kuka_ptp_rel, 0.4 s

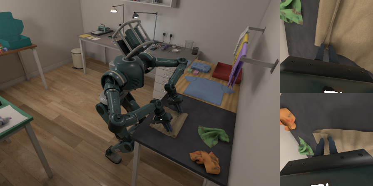R joints 77 50 -90 126 -138 77 171, 468 -158 784, 58 5 -81, -81 1 -58, 16. L joints 94 30 -108 121 48 -74 10, 465 67 785, 58 -6 -81, -81 0 -58, 16. Torso joints 248. Base. Camera 635 -940 1592, -38 73 -57, 86 50 6

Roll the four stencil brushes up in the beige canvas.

R: PTP_REL {A1 0.42, A2 0.81, A3 1.31, A4 2.54, A5 1.14, A6 2.05, A7 0.36}
L: PTP_REL {A1 1.19, A2 0.60, A3 0.91, A4 2.55, A5 1.28, A6 -1.75, A7 0.71}
